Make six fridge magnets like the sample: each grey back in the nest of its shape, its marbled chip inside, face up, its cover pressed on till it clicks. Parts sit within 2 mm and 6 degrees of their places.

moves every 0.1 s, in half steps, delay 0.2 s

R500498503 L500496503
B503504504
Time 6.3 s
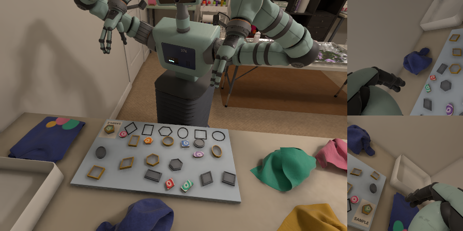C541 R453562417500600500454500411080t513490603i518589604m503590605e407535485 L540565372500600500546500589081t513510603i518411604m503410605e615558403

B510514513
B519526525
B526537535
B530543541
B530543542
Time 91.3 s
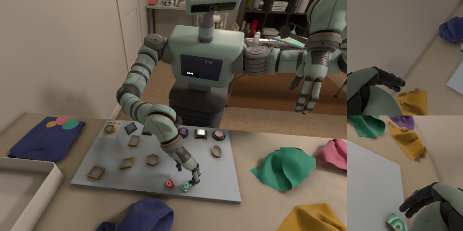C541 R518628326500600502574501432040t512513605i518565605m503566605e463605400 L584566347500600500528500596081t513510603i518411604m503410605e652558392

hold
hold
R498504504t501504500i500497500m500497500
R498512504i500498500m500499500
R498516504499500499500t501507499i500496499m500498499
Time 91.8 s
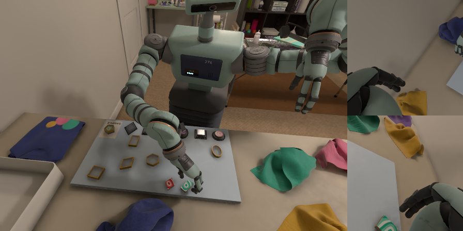C541 R519629323500600500573500431040t512513605i518565605m503566605e466604399 L584565347500600500528500596081t513510603i518411604m503410605e652558392

R498518504t500501500i500499500m500499500
R498514504t500504500i500497500m500498500
R499510501t499500500i500499500
Rt500503500m500499500
Rt500499500m500499500
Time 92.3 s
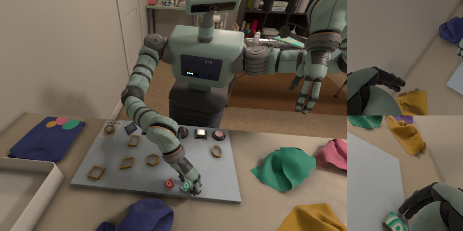C541 R519634323501600500573499431032t513518605i518562605m503563605e466607400 L584565347500600500528500596081t513510603i518411604m503410605e652558392

Rm500499500
hold
Rt500502500i500498500m500498500
Rt500505500i500496500m500495500
hold
Rt500505500i500496500m500495500
Rt500505500i500496500m500495500
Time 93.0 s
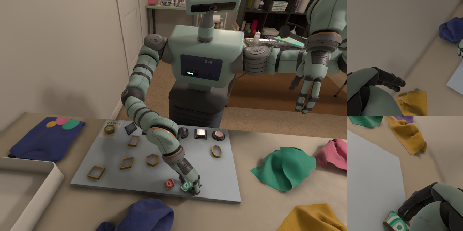C541 R519635323500600500573500431025t513520605i518558605m503559605e466607400 L584565347500600500528500596081t513510603i518411604m503410605e652558392

Rt500505500i500496500m500495500
Rt500505500i500496500m500495500
Rt500501499i500498500m500500499
Rt500506498m500499499
Rt500507498i500498499
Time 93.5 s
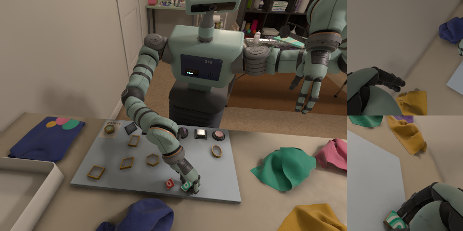C541 R519635323500600500573500431018t513523605i518554605m503553606e466607400 L584565347500600500528500596081t513510603i518411604m503410605e652558392

Rt500508498
Rm500498500
Rt500506499
Ri500497499
R500494503
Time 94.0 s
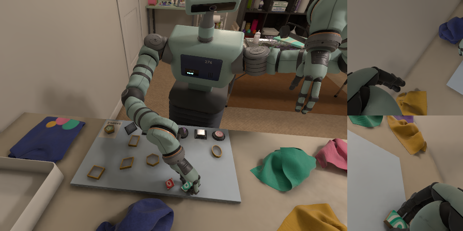C541 R519635323500600500573500431017t513524604i518554605m503554605e466607400 L584565347500600500528500596081t513510603i518411604m503410605e652558392

R500482503
R497466506
R489462521500496500500
R477466540500488500500
R457478566500480500500
